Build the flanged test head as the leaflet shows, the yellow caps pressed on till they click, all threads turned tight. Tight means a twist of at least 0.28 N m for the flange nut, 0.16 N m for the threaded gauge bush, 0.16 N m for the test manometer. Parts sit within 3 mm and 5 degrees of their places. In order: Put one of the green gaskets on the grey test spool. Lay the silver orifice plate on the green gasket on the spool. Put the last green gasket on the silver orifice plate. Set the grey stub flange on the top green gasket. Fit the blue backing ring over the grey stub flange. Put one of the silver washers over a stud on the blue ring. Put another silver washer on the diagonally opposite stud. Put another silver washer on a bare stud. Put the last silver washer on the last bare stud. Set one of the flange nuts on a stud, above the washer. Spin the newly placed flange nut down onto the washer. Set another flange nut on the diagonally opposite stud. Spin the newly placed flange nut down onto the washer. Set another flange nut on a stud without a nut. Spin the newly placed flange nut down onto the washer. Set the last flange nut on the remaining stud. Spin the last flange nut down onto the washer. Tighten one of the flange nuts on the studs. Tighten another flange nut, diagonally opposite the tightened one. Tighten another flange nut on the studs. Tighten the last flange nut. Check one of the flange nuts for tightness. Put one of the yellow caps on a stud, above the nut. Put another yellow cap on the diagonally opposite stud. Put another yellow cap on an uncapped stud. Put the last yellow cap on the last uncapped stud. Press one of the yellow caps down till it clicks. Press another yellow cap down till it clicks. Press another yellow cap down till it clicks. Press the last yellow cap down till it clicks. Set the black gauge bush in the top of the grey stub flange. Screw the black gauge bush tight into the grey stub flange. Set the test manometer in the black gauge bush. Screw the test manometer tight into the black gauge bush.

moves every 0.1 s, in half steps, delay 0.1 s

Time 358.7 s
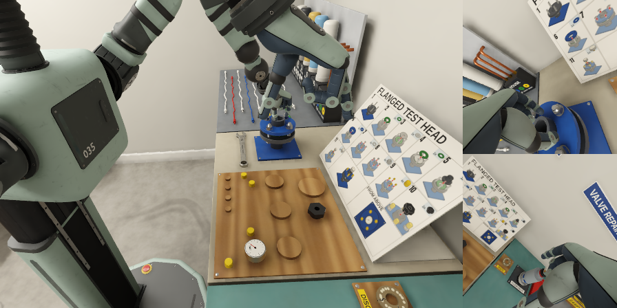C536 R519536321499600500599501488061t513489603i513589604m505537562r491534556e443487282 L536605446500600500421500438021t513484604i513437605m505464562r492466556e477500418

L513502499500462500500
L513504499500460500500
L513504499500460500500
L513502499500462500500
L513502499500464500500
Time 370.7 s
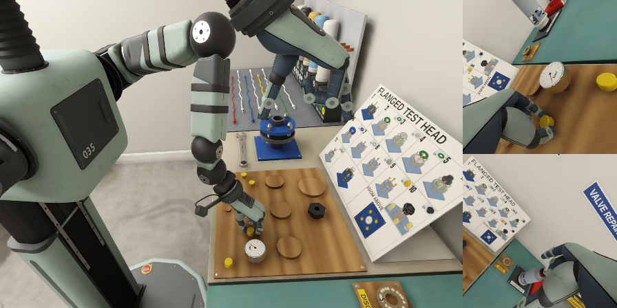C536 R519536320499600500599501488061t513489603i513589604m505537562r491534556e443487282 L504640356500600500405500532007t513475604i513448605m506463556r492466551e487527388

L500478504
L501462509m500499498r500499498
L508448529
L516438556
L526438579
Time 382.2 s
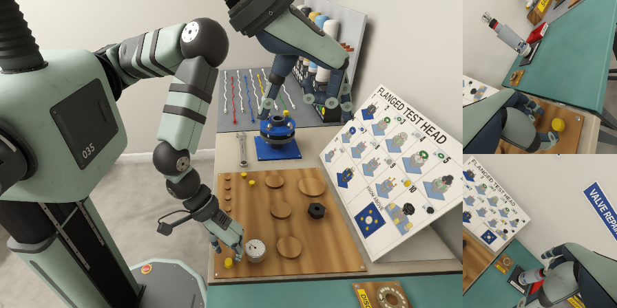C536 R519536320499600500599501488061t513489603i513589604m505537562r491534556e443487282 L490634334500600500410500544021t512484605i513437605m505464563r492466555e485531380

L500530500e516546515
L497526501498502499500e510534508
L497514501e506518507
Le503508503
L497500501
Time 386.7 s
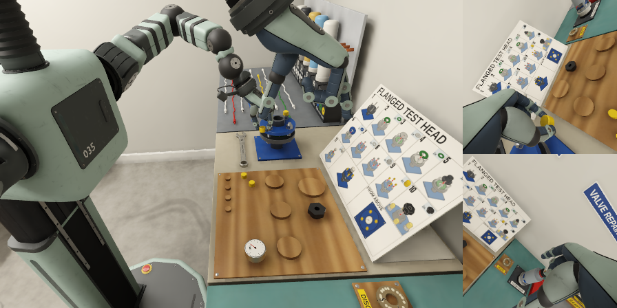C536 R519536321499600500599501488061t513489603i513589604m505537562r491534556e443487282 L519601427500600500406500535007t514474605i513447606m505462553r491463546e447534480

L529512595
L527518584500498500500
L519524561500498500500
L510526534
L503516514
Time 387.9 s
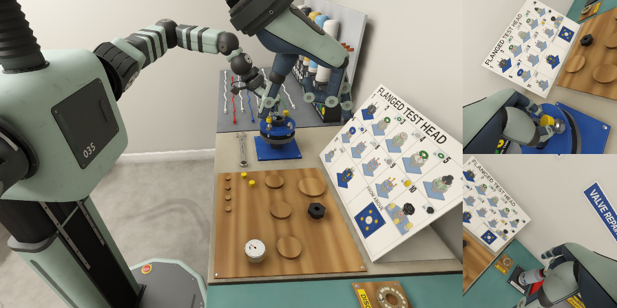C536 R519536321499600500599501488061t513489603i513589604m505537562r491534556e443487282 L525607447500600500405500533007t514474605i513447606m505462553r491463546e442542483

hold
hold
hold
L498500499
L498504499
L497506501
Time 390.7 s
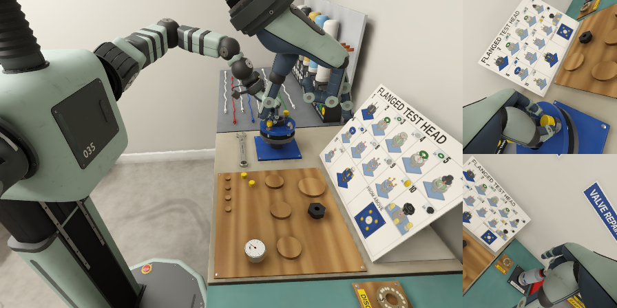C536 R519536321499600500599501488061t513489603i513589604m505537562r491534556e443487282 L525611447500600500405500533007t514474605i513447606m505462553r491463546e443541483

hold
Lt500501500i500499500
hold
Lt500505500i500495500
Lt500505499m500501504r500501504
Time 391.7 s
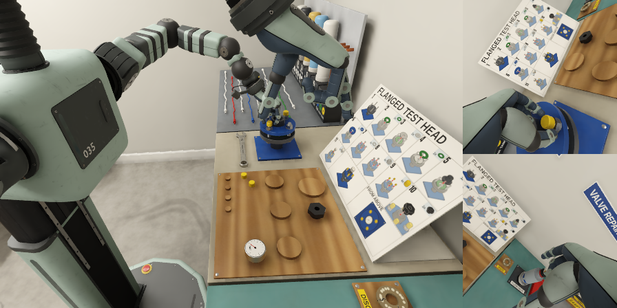C536 R519536321499600500599501488061t513489603i513589604m505537562r491534556e443487282 L525611447500600500405500533015t513480604i513441605m506463560r491466553e443541483

Lm500500502
Lr500500501
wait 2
L496480499
L493462495500498500500t500503500i500497500
L482450480500488500500t500504500i500496500
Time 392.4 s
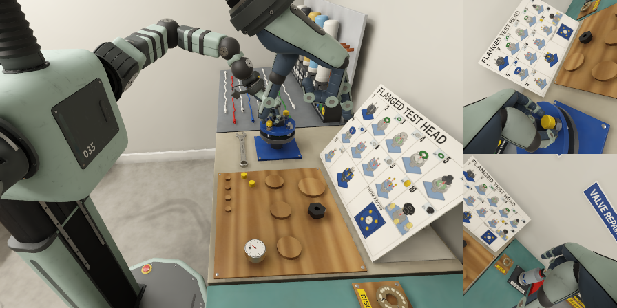C536 R519536321499600500599501488061t513489603i513589604m505537562r491534556e443487282 L525608447500600500405500533015t513480604i512441605m506464562r492466555e442541483

L470452462500478500500
L457480442500470500500
L447516429500468500500
L443544428500468500500e544470481
L447554429500468500500
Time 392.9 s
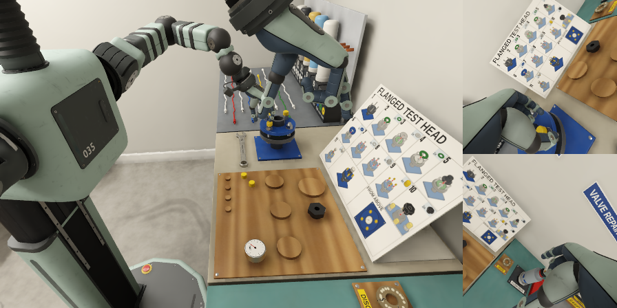C536 R519536321499600500599501488061t513489603i513589604m505537562r491534556e443487282 L516605434500600500401500510021t513484604i512437605m506463562r492466555e446537481

L448560432499468502500
L452564438497468501500
L456566444497468501500
L462562450500470500500
L474550464500478500500
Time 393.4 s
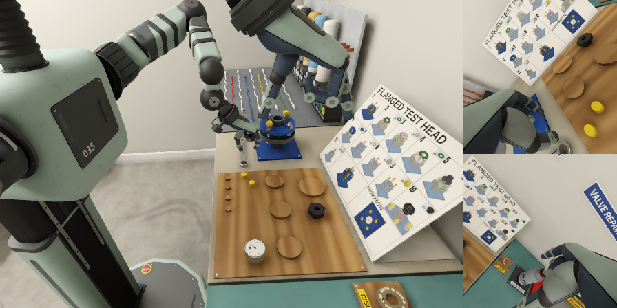C536 R519536321499600500599501488061t513489603i513589604m505537562r491534556e443487282 L504622417500600500402500482021t513484604i512437605m506463562r492466555e478527455

L484536476498484499500
L491518490
hold
L497500501
hold
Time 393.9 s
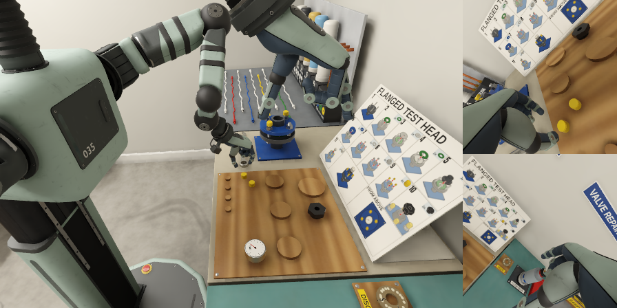C536 R519536321499600500599501488061t513489603i513589604m505537562r491534556e443487282 L501628413500600500404500473021t513484604i512437605m506463562r492466555e485529444

L498502499
L501516498
L501532496e510536496
L500536496
L499534497
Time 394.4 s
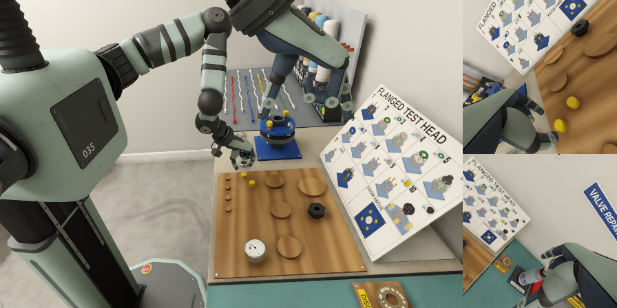C536 R519536320499600500599501488061t513489603i513589604m505537562r491534556e443487282 L501633413500600500404500472021t513484604i512437605m506463562r492466555e486535444

L498530499
L499526497
L497516497
hold
hold
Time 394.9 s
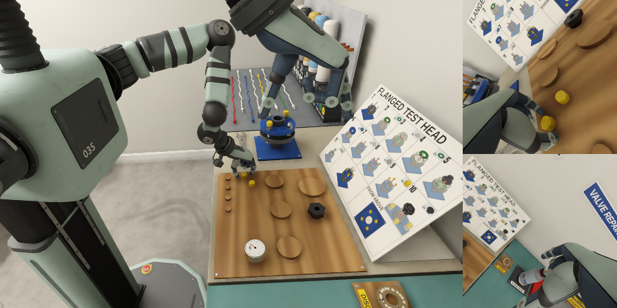C536 R519536321499600500599501488061t513489603i513589604m505537562r491534556e443487282 L501640413500600500404500473021t513484604i512437605m506463562r492466555e487539443

L498498499t500499500i500501500
Lt500495500i500504500
hold
Li500504500
Lt500497500i500504500
Lt500497500i500504500
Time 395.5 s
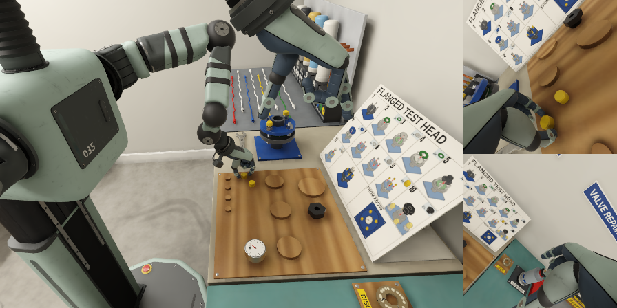C536 R519536321499600500599501488061t513489603i513589604m505537562r491534556e443487282 L501640413500600500404500473014t513479604i513442605m506463562r492466555e487539444

Li500504500
Lt500497500i500504500
Lt500497500i500504500
Lt500497500i501505500
Lt500499500i500502500
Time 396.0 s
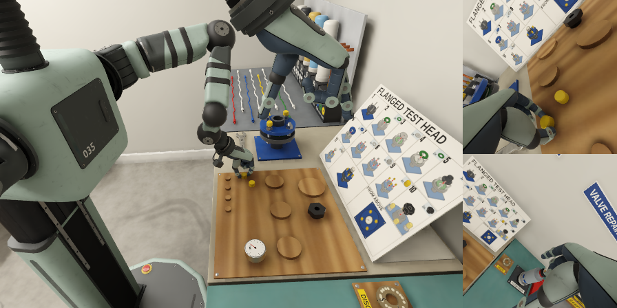C536 R519536321499600500599501488061t513489603i513589604m505537562r491534556e443487282 L501640413500600500404500473009t513476604i513446606m506463562r492466555e487539444

Lt500494499i501507498m500500499r500500499
Lt501488497i502512496m500500497r500500497
Lt501486496i502513495
Lt501485495i502514495m500500497
Lm500500497r500500498
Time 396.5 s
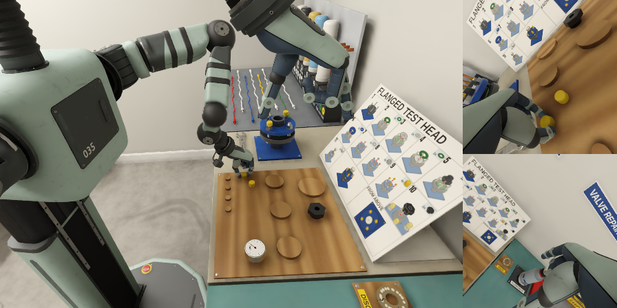C536 R519536321499600500599501488061t513489603i513589604m505537562r491534556e443487282 L501640413500600500404500473007t513475604i513448605m506463559r492466552e487539444

Lr500500498
Lm500500497r500500498
hold
Lt501486496m500500497r500500498
L498494499
L498488499
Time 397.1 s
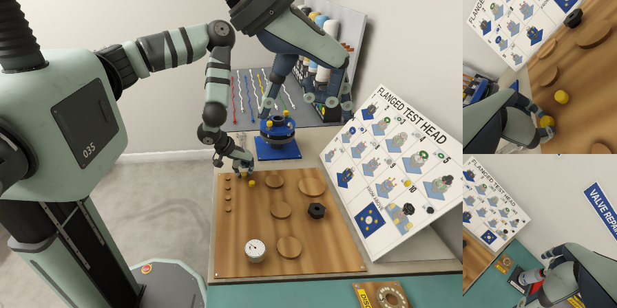C536 R519536321499600500599501488061t513489603i513589604m505537562r491534556e443487282 L501639413500600500404500473007t513475604i513448605m506463554r492466549e487539444

L497472501m500499498r500499498
L499454504
L503428510
L507408520e455432547
L516404536e430440578
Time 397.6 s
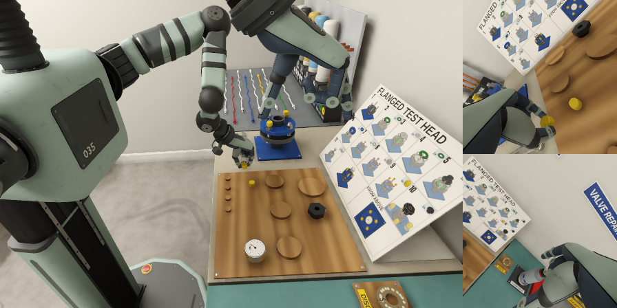C536 R519536320499600500599501488061t513489603i513589604m505537562r491534556e443487282 L503625415500600500404500472007t513475604i513448605m506462553r492465547e482527449

L524408553e407460598
L530420570e393492606
L535434581e392520599
L540448587503500499500e403542582
L543458592
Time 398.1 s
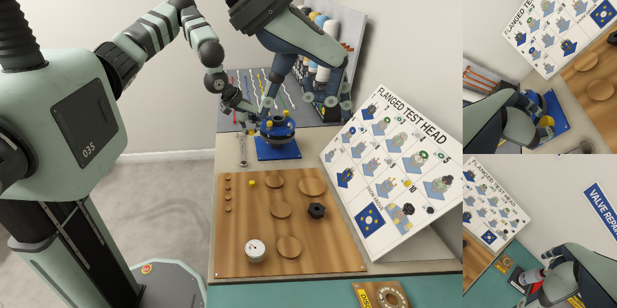C536 R519536321499600500599501488061t513489603i513589604m505537562r491534556e443487282 L511605434500600500404500472007t513475604i513448605m506462553r492465547e454526475

L546472596
L545484598
L544500595
L539514587
L527524562
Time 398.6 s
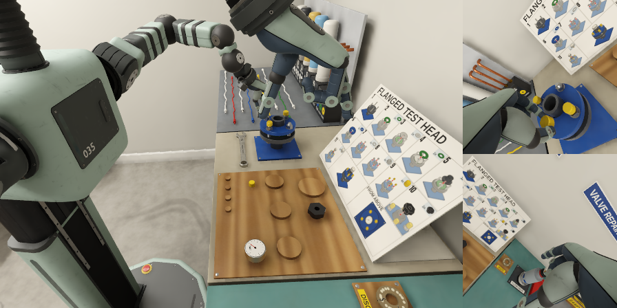C536 R519536321499600500599501488061t513489603i513589604m505537562r491534556e443487282 L523603459499600500404499472007t513475604i513448605m506462553r492465547e441540483

L514526534501500498500
L506516513
L499504502
hold
hold
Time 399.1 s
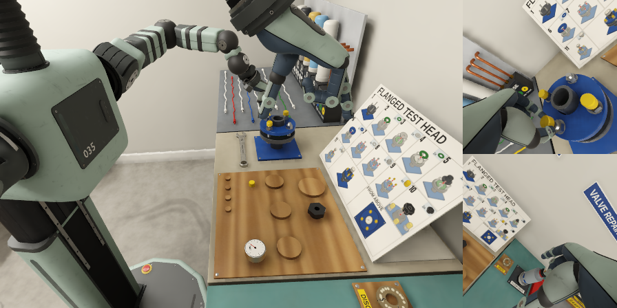C536 R519536321499600500599501488061t513489603i513589604m505537562r491534556e443487282 L525607464500600500404500472007t513475604i513448605m506462553r492465547e440542484

L497500497
L497504497
L496506499
L496504499
L496502499
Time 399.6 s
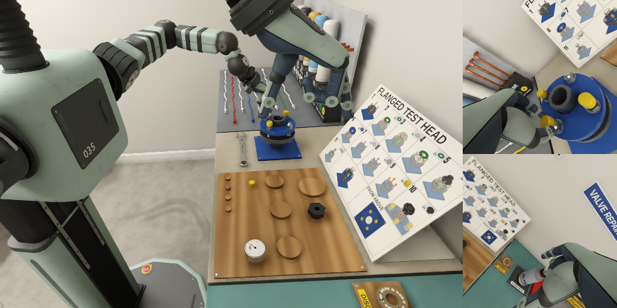C536 R519536321499600500599501488061t513489603i513589604m505537562r491534556e443487282 L525609464500600500404500472007t513475604i513448605m506462553r492465547e441542484

L498502499
hold
L497500501
L497500501
hold
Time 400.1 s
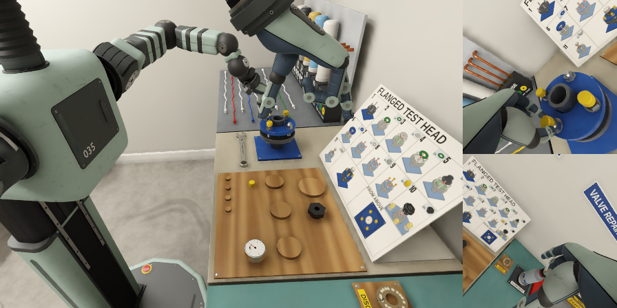C536 R519536321499600500599501488061t513489603i513589604m505537562r491534556e443487282 L525610464500600500404500472007t513475604i513448605m506462553r492465547e440543484

L498500499
hold
L498500499
hold
L498500499
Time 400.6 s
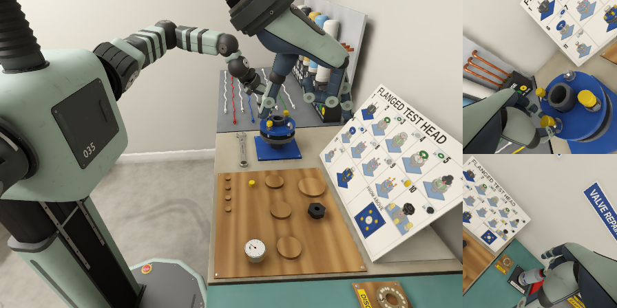C536 R519536321499600500599501488061t513489603i513589604m505537562r491534556e443487282 L525610465500600500404500472007t513475604i513448605m506462553r492465547e441543484

L499502497
L497502497
L496502499
hold
hold
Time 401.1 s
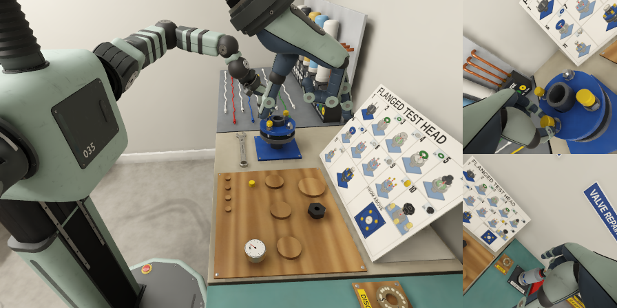C536 R519536321499600500599501488061t513489603i513589604m505537562r491534556e443487282 L525611465500600500404500472007t513475604i513448605m506462553r492465547e441543484

hold
Lt501492498i501507498
Lt501500500i500501500
Lt500501500i500499500
hold
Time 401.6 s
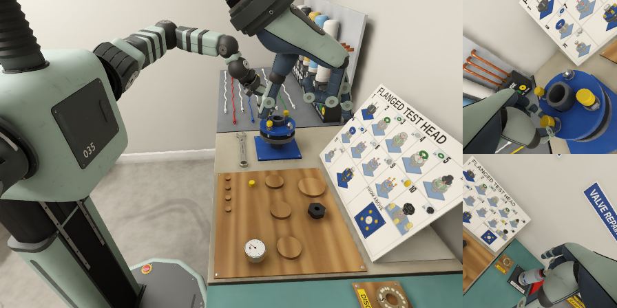C536 R519536321499600500599501488061t513489603i513589604m505537562r491534556e443487282 L525611465500600500404500472009t513477604i513447605m506462553r492465547e441543484

Lt499501500i500499500
Lt500501500
Lt500504500i500497500
Lt500503500
Lt500502500i500497500m500500501r500500501
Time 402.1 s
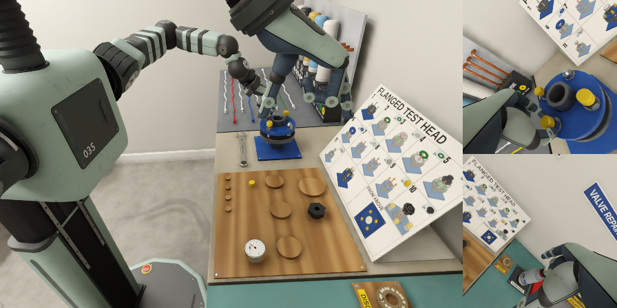C536 R519536321499600500599501488061t513489603i513589604m505537562r491534556e443487282 L525611465500600500404500472014t513480604i513444605m506462553r492465547e441543484

Li500498500m500501505r500501504
Lm500502506r500502505
Li500499500m500501506r500502505
Lm499500505r500500504
Lr500500503
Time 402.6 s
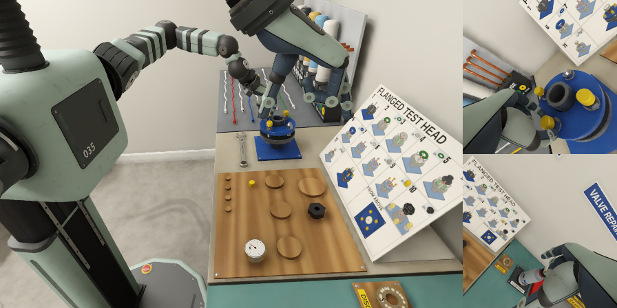C536 R519536321499600500599501488061t513489603i513589604m505537562r491534556e443487282 L525611465500600500404500472015t513480604i513442605m506464559r492467553e441543484

hold
L498488499m500500502
L496470499r500500501
L493454484t500503500i500496500
L486448460t500504500
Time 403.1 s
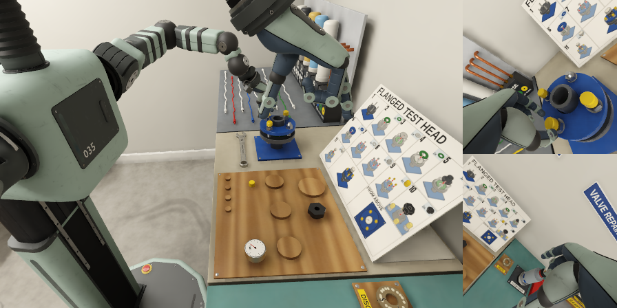C536 R519536321499600500599501488061t513489603i513589604m505537562r491534556e443487282 L525606464500600500404500472015t513480604i513441605m505464562r492467555e440542484

L478456435
L471476415
L467496405
L467510400
L468520403499500502500
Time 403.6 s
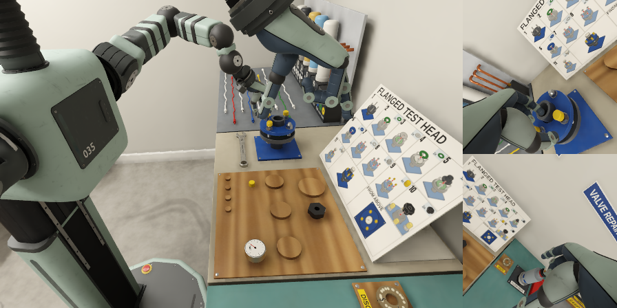C536 R519536321499600500599501488061t513489603i513589604m505537562r491534556e443487282 L518601442501600501404501472021t513484604i513438605m505464562r492467556e450529478

L470524404e582450436
L469530406
L468538408
L471544411
L473552416
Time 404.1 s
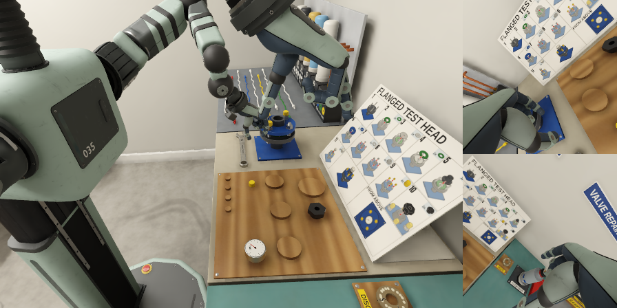C536 R519536321499600500599501488061t513489603i513589604m505537562r491534556e443487282 L511611417500600501404500472021t513484604i513438605m505464562r492467556e473518456

L476560426
L479566440
L485562457e546550432
L490550477
L495530491
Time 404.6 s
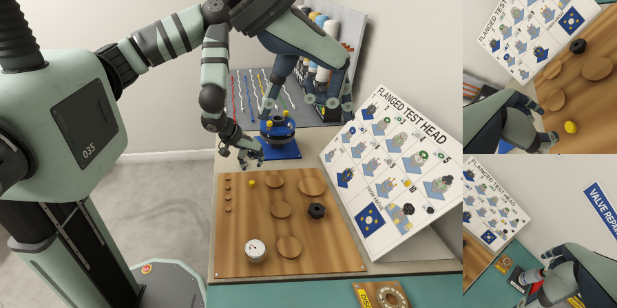C536 R519536320499600500599501488061t513489603i513589604m505537562r491534556e443487282 L507627403500600500404500472021t513484604i513438605m505464562r492467556e489527433

L496512499
hold
hold
hold
L501516498
L502534494
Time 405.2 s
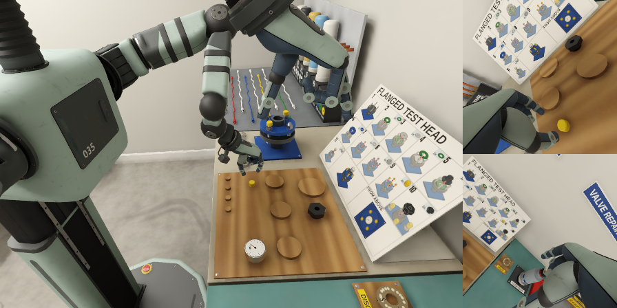C536 R519536320499600500599501488061t513489603i513589604m505537562r491534556e443487282 L507628403500600500404500472021t513484604i513438605m505464562r492467556e490530432

L500538496
L499532497
L498530499
L498526499
L498516499
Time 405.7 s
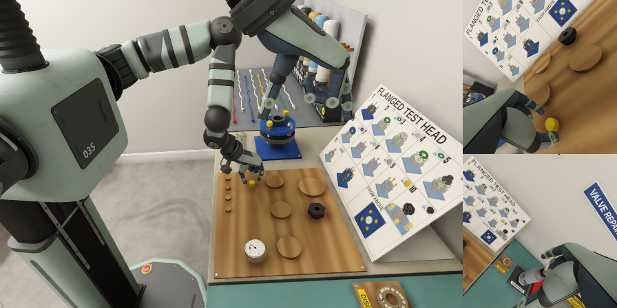C536 R519536320499600500599501488061t513489603i513589604m505537562r491534556e443487282 L507638402500600500404500472021t513484604i513438605m505464562r492467556e492537430

hold
hold
Lt500498500i500502500
Lt500495500i500505500
hold
Lt500495500i500505500
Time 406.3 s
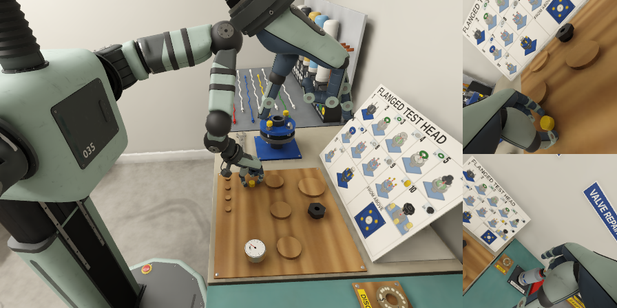C536 R519536320499600500599501488061t513489603i513589604m505537562r491534556e443487282 L507640402500600500404500472015t513480604i513442605m505464562r492467556e492538429

Lt500496500i500505500
Lt500496500i500505500
Lt500496500i500506500
Lt499496500i500506500
Lt500499499i500503499
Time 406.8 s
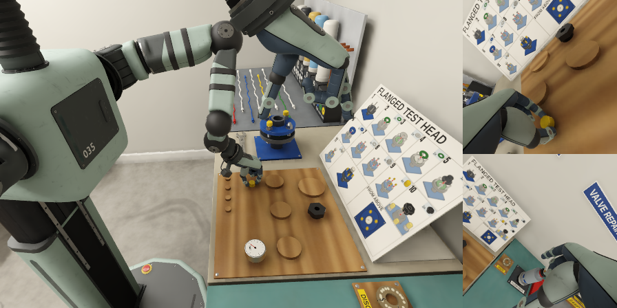C536 R519536320499600500599501488061t513489603i513589604m505537562r491534556e443487282 L507640402500600500404500472008t513476605i513447606m505464562r492467556e492538430

Lt500493498i501507497m500500499r500500499
Lt501488496i502512495m500500497r500500497
Lt501485496i502513496
Li502512496m500500497
Lm500500497r500500498
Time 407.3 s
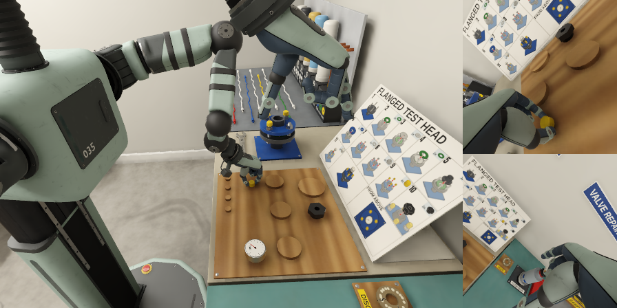C536 R519536320499600500599501488061t513489603i513589604m505537562r491534556e443487282 L507640402500600500404500472007t513475604i513448605m505463560r492466553e492538430

Lt502487496r500500498
Lm500500497r500500498
hold
Lm500500497r500500498
L498494499
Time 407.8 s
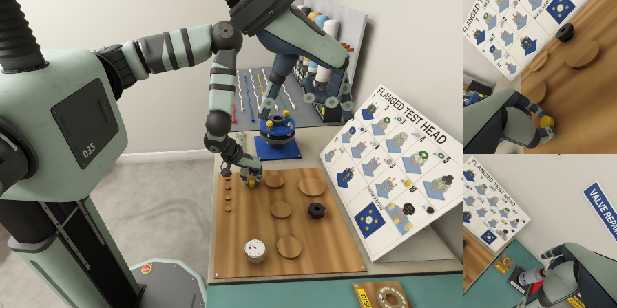C536 R519536320499600500599501488061t513489603i513589604m505537562r491534556e443487282 L507640402500600500404500472007t513475604i513448605m505463556r492466550e492538430

L498488499
L497472501m500499498r500499498
L499454504
L508430512e478448539
L517414522
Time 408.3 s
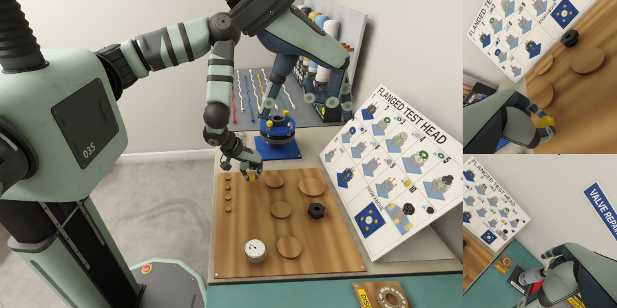C536 R519536320499600500599501488061t513489603i513589604m505537562r491534556e443487282 L508630403500600500404500472007t513475604i513448605m505462553r492466548e489530433

L528410537r500499499
L538414550
L548424562
L557434568
L559446573
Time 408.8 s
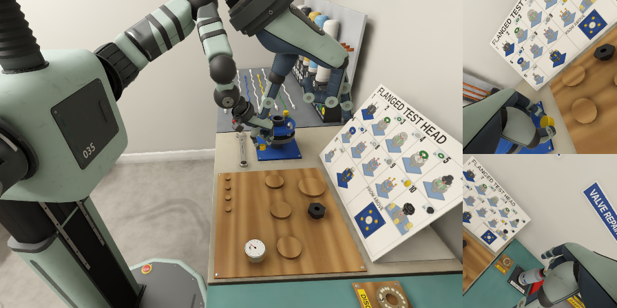C536 R519536321499600500599501488061t513489603i513589604m505537562r491534556e443487282 L520609417500600500404500472007t513475604i513448605m505462553r492465547e473518456

L564454577e449514564
L565466580
L567476581
L564494577
L558510571
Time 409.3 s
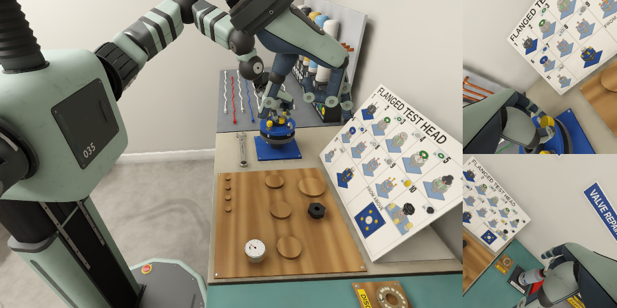C536 R519536321499600500599501488061t513489603i513589604m505537562r491534556e443487282 L537602439500600500404499472007t513475604i513448605m505462553r492465547e464522467

L539524548
L520530525
L505518509
L499504502501500498500
hold
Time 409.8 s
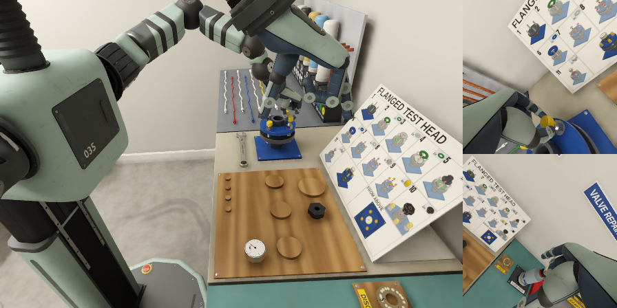C536 R519536321499600500599501488061t513489603i513589604m505537562r491534556e443487282 L543607447500600500404500472007t513475604i513448605m505462553r492465547e465525468

hold
L497502497
L496504499
L496506499
L496506499
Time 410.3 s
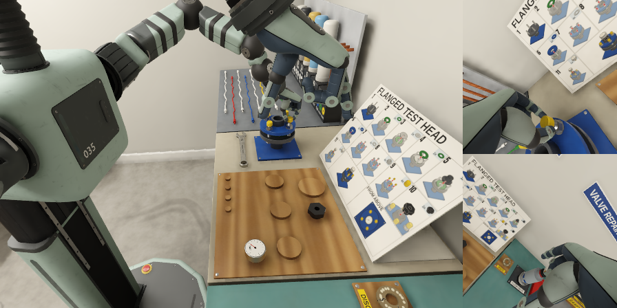C536 R519536321499600500599501488061t513489603i513589604m505537562r491534556e443487282 L543608447500600500404500472007t513475604i513448605m505462553r492465547e465526468

L496504499
L497500501
hold
L498500499
L500500500
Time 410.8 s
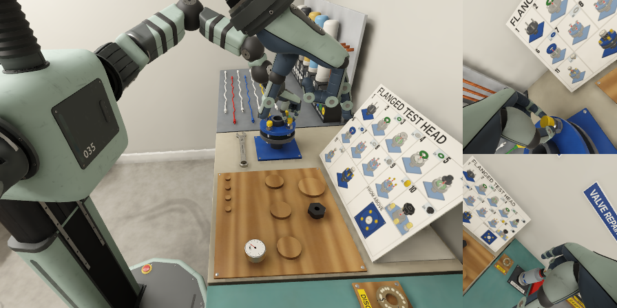C536 R519536321499600500599501488061t513489603i513589604m505537562r491534556e443487282 L543609447500600500404500472007t513475604i513448605m505462553r492465547e465526468

hold
L498500499
hold
L498500499
L498500499
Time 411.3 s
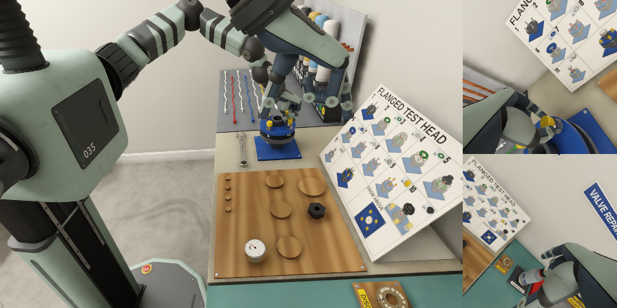C536 R519536321499600500599501488061t513489603i513589604m505537562r491534556e443487282 L543610447500600500404500472007t513475604i513448605m505462553r492465547e465526468

L496502499
L496502499
L496502499
hold
hold
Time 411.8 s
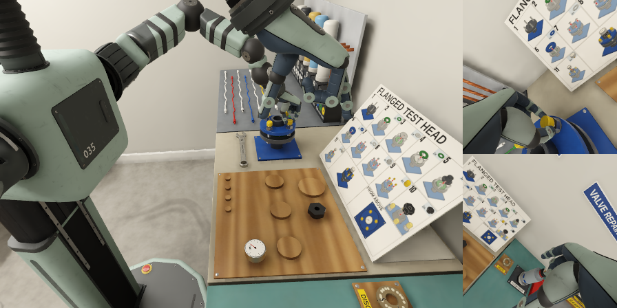C536 R519536321499600500599501488061t513489603i513589604m505537562r491534556e443487282 L543611447500600500404500472007t513475604i513448605m505462553r492465547e466527468

hold
Lt501493498i501507498
Lt500501500i500501500
Li500499500
hold
Lt500501500i500499500
Li500499500
